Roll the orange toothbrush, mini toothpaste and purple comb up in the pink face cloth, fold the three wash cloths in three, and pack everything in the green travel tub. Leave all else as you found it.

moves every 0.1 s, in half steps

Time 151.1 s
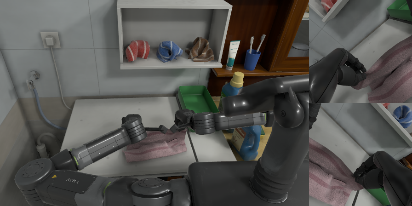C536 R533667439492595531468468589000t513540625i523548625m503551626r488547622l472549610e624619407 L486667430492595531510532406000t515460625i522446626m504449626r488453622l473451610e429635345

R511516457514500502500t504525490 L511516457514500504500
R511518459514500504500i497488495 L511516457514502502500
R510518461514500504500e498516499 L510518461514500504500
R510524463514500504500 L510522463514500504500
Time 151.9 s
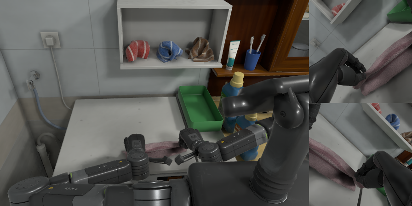C536 R536677425489587548470451582000t513543624i521547625m503552627r488547622l472549610e623629406 L489678417488587548508549413000t515460625i522446626m504449626r488453622l473451610e427639335

R507524481508500502500 L507524481508500502500
R506518485506500502500 L504518485506500502500
R504512491 L504510491
R502506494502500501500 L503506495502500501500
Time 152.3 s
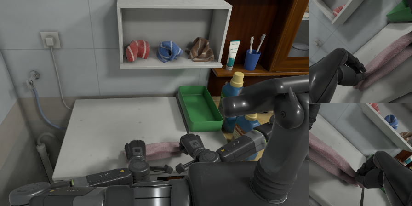C536 R537681423488585551470448580000t514543624i521548625m504552627r488547622l472549610e622633405 L490681414488585551507552415000t515460625i522446626m504449626r488453622l473451610e428642333

R502504499
Re496494501
hold
hold
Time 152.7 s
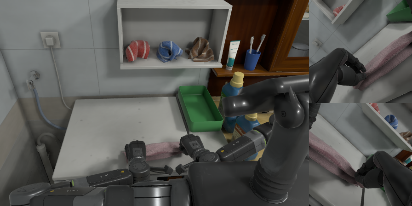C536 R537681423488585552470447580000t514543624i521548625m504552627r488547622l472549610e622633405 L490682414487585552507553415000t515460625i522446626m504449626r488453622l473451610e428642333

R502498499
hold
hold
R502498501
hold
R502498501
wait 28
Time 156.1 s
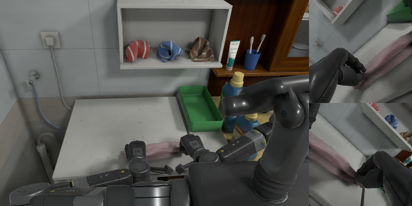C536 R537681423488585552470447580000t514543624i521548625m504552627r488547622l472549610e622633405 L490682414487585552507553415000t515460625i522446626m504449626r488453622l473451610e428642333

R503502497502500501500 L501502496502500501500
R506504493504500501500 L502504492504500501500
R507508489506500502500 L501508488506500502500
R507512487508500502500 L502512486508500502500
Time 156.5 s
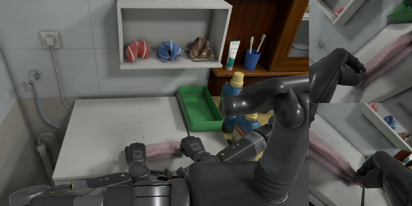C536 R537683422487583554471445578000t514543624i521548625m504552627r488547622l472549610e622634405 L490683412487583554507555417000t515459625i522446626m504449626r488453622l473451610e428642332

R508514486508500502500 L502514484508500502500
R508514486508500502500e502528492 L502514486508500502500
R507516487506500502500e505534489 L501514488506500502500
R508516492506500502500e507534489 L501516490506500502500
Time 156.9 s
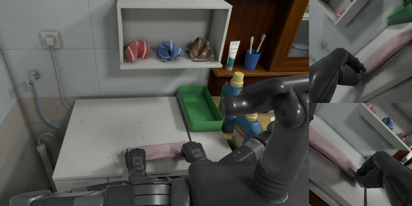C536 R538686419486580558471440575000t514543624i521548625m504552627r488547622l472549610e622639404 L490686410486580558506560420000t515459625i522446627m504449626r488453622l473451610e428644330

R507516496506500502500e507532489 L500516492506500502500
R507518496506500502500e507532487 L500518494504500501500
R505514497e505528487 L499514496504500501500
R504510499e505524489 L499510496
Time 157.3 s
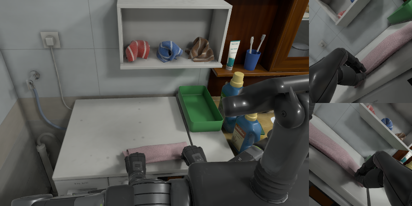C536 R539689418485578561472438573000t514543624i521548625m504552627r488547622l472549610e624646401 L490690409486578561506562422000t515459625i522446627m504449626r488453622l473451610e429646328

R504504501502502501500
L500500500
R504500501
hold
Rm501491495
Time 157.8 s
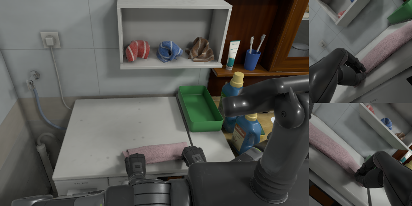C536 R539690418485578561472437573000t514543624i521548625m504552627r488547622l472549610e624648400 L490690409486578561506562422000t515459625i522446627m504449626r488453622l473451610e429646328

R504498499498500499500t503513495i499495498m500496497r499504500l499504500 Lt501485494i498509496m500502498r500496500l499496500
R504498499494500498500t502498499i500507501m500505498r500510501l499511500 L500498500496500501500t500500498i499498498m500494499r500490500l499491500
R504498501492500498500t501487500i500510500m500510498r500515501l500516500 L501498498492500500500t500510500i499488501m500489500r500485501l499484501
R504498501490500497500t501485500i500511499m501511499r501510500l500512500 L501496498490498497500t500513500i500491499m500488500r500490500l500489500
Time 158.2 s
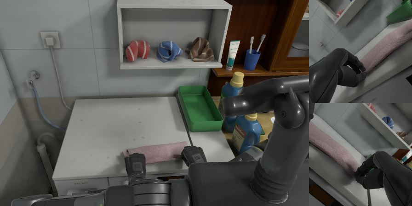C536 R539690418486580559472440575000t514541624i522552625m504557625r487556623l471558610e625647400 L490690408486580559506560420002t515460624i521442626m504443625r488444622l472443610e429646328

R502496501490500497500t501487501i499513500r500507499 L502496501490500497500t500513501i500492499m500491500r500492500
R502496499490500497500t500495500i499509500m500503500r500505499l501504500 L502496501490500497500t500506500i500498499m500496500r500495499l501496499
R502498499492500498500i499505501 L502498499490500499500i500500499
R500496500494500498500i500501500 L502498499492500498500t499503501i500501500r500498500
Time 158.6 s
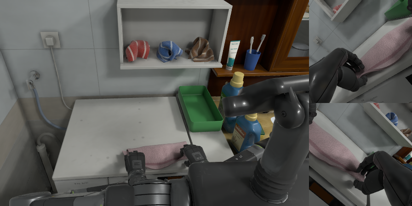C536 R540690418488584553470446579020t515529624i521565625m504565625r488564622l472566610e626646401 L490690408487584553507554416019t515469624i521435625m504435625r488436621l472434609e428644329

R500496500496500499500 Lt499504501m500501500
hold
hold
hold
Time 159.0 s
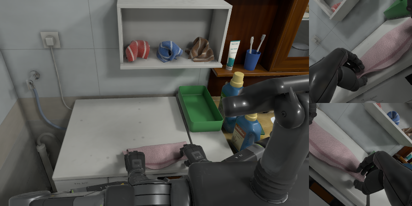C536 R539690418488585552470447579020t515529624i521564625m504564625r488565622l473567610e625646401 L490690408488585552508553415019t515470624i521436625m504436625r488435622l473433609e428644329

hold
Lt499504501
R502500499498500499500 L502500499498500501500
R503500495496500499500 L503500495496500501500
R505500489492500498500 L505500489492500498500
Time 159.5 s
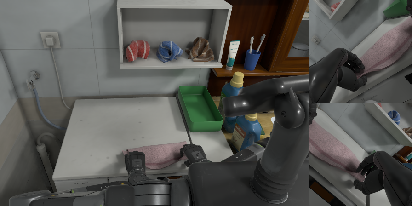C536 R540690417489585551470448580020t515529624i521564625m504564625r488565622l473567610e626646401 L490690408488585551507552415019t515469624i521436625m504436625r488435622l473433609e428644329

R506500483486500498500 L505500481486500496500t500505501
R506498479484500498500e501494502 L506500479485500496500t500506501
R506496479485500496500e501490504 L505500483486500498500t500505501
R506494485488500497500 L504496491490500497500t500499500
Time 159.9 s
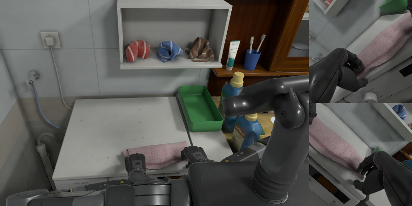C536 R541690413490590542469457585020t515529624i521564625m504564625r488565622l473567610e626645401 L491691403490590542509543410023t514474625i521436625m504436625r488435622l473433609e427642329

R504496493492500498500 L503496495t501497499
R503500497
hold
Lt500499500
hold
R502498501
L502500501
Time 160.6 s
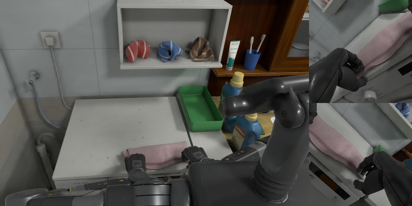C536 R541690412491592539468461586020t515529624i521564625m504564625r488565622l473567610e626645401 L491691403491591540509541409020t515471624i521436625m504436625r488435622l473433609e427641329

hold
hold
L502498501
R502500501
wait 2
R502492501 L501494502t500502500i500499500m500498500r500499500l500498500
